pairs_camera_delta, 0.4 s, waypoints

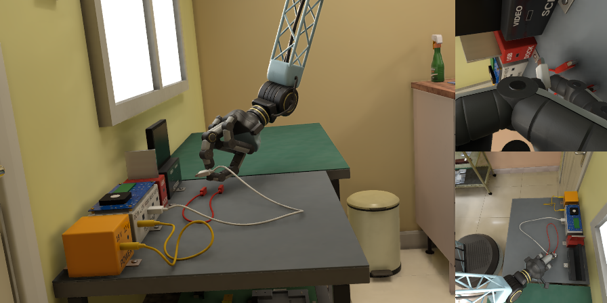R -49 30 1166, -66 62 -43, 51 79 34, 3, tips 0 4 162, 30 -52 58, 0 30 178, -30 -53 56. Camera 1126, -10 -98 -20

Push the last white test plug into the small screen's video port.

position x=-38 y=+10 z=+20 rotation rx=-2.5 ry=-5.5 rz=+9.3 grip=-3 thumb thumb_x=+0 thumb_y=+8 thumb_z=-6 index index_x=+0 index_y=+3 index_z=-4 middle middle_x=+0 middle_y=-18 middle_z=-5 ring ring_x=+0 ring_y=+3 ring_z=-4
